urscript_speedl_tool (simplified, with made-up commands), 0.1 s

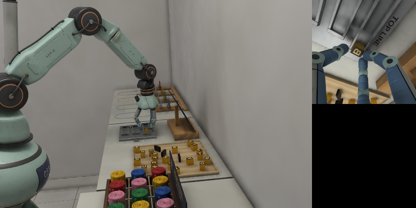R -58 478 1425, 1 100 1, 99 -1 10, 21, tips 0 -40 148, 8 2 146, -7 2 146. Base. Camera 1326, -2 25 97, 100 6 0

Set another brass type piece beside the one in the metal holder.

speedl(in_tool([-0.100, 0.017, -0.030, 0.00, 0.01, -1.28]), a=5)
rq_move(219)
set_thumb([0.000, 0.000, 0.000])
set_index([0.000, 0.000, 0.000])
set_middle([-0.005, 0.014, 0.007])
set_base([0.000, 0.000, 0.00])
